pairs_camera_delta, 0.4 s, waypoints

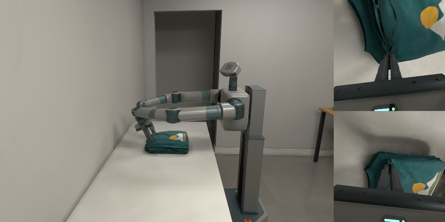R -113 183 2069, 38 90 21, 92 -35 -15, 6. L -124 236 1874, 38 89 24, 92 -35 -16, 7. Base. Camera 819, -1 -96 -27

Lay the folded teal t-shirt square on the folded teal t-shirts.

R: position x=-3 y=+1 z=+0 rotation rx=+0.1 ry=-0.3 rz=+0.8 grip=-1 | L: position x=-3 y=+1 z=+1 rotation rx=+0.2 ry=-0.2 rz=+0.9 grip=-1 | base forward=+0 left=+0 turn_left=-0.1
